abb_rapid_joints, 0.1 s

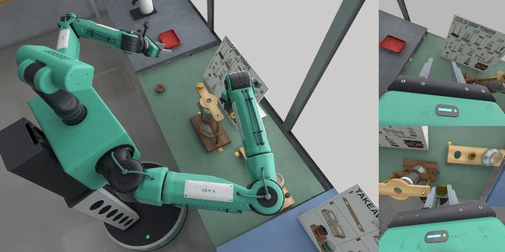R joints 85 48 -73 111 91 -104 -118, 538 -227 341, 0 -1 -100, 1 -100 1, 27. L joints 77 67 -74 138 41 -78 -108, 546 264 351, 77 -2 -64, -2 -100 1, 46. Torso joints 642. Base. Camera 122 -582 1215, 25 43 -87, 79 -61 -8
T_ROB_R: MoveAbsJ [85.3,48.3,-73.3,111.1,91.5,-103.6,-118.1], vmax, fine, tool0;
T_ROB_R: g_MoveTo 26.9;
T_ROB_L: MoveAbsJ [76.6,66.5,-74.4,138.3,41.4,-78.4,-107.6], vmax, fine, tool0;
T_ROB_L: g_MoveTo 45.8;
Set_torso [641.8];
Set_base [0.0,0.0,0.0];

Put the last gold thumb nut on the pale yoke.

T_ROB_R: MoveAbsJ [88.0,45.9,-76.5,113.0,93.1,-102.0,-122.3], vmax, fine, tool0;
T_ROB_R: g_MoveTo 17.9;
T_ROB_L: MoveAbsJ [76.5,66.6,-74.4,138.3,41.3,-78.3,-107.6], vmax, fine, tool0;
Set_base [0.1,-0.1,0.0];
